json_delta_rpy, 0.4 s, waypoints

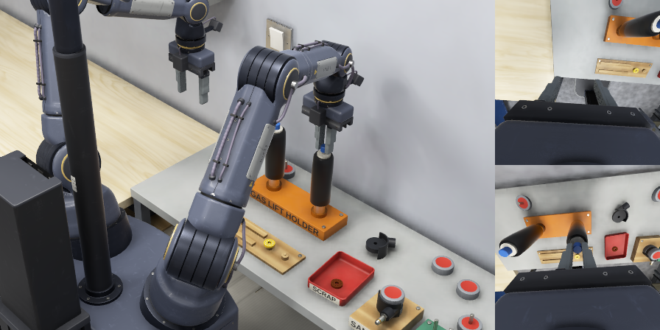R 559 -80 229, 0 0 -100, -1 -100 0, 17. L 442 236 285, 1 0 -100, -1 -100 0, 66. Base. Camera -648 -991 1240, 59 56 -58, 70 -72 1

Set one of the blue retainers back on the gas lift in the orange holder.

{"right": {"position": {"x": 0.4, "y": -0.2, "z": -4.6}, "rotation": {"roll": 0.0, "pitch": -0.2, "yaw": 0.0}, "grip": 0.00}, "left": {"position": {"x": 0.0, "y": -0.1, "z": 0.0}}, "base": {"forward": -0.1, "left": -0.1, "turn_left": 0.0}}
